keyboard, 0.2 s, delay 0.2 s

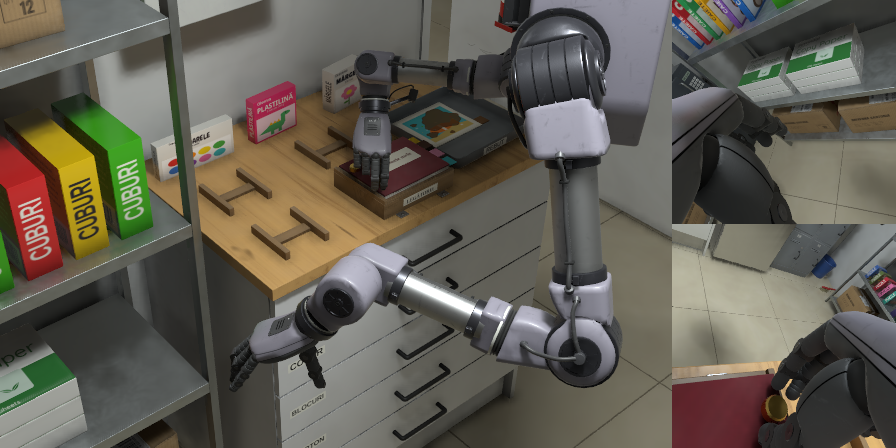R 88 1164 1744, 0 100 0, -4 0 -100, 30, tips 15 24 125, 22 69 125, 5 69 126, -11 40 66, -27 37 59. L -85 1060 1062, 0 100 0, 98 0 -22, 96, tips 15 12 123, 26 -105 124, 5 -106 125, -16 -106 122, -40 -102 103. Base. Camera 1239, 0 59 81, 100 0 0

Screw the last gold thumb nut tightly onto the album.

R> d1 f3 w1 q1 x12 thumb 0 2 0 index 0 -2 0 middle 0 -3 0
